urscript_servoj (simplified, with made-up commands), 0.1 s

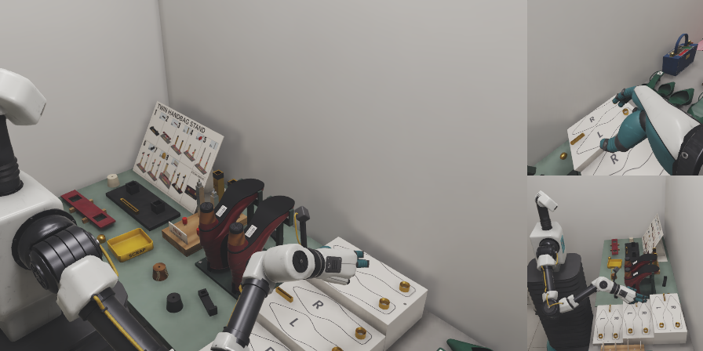R joints 6 56 117 26 -56 103, 550 -412 290, 66 46 -60, 57 -82 -1, 76, tips 15 2 124, 24 92 126, 6 92 125, -10 40 66, -21 39 60. Torso joints 322. Base. Camera -237 -926 1076, 61 59 -52, 69 -72 0
servoj([0.1094, 0.9755, 2.0377, 0.4585, -0.9687, 1.7999])
rq_move(54)
set_thumb([0.015, 0.002, 0.124])
set_index([0.024, 0.092, 0.126])
set_middle([0.006, 0.092, 0.125])
set_ring([-0.010, 0.040, 0.066])
set_little([-0.021, 0.039, 0.060])
set_torso([0.322])
set_base([0.000, 0.000, 0.0000])

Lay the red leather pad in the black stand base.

servoj([0.1116, 0.9726, 2.0385, 0.4582, -0.9721, 1.7976])
set_index([0.024, 0.093, 0.126])
set_middle([0.006, 0.093, 0.125])
set_base([0.000, 0.001, 0.0063])
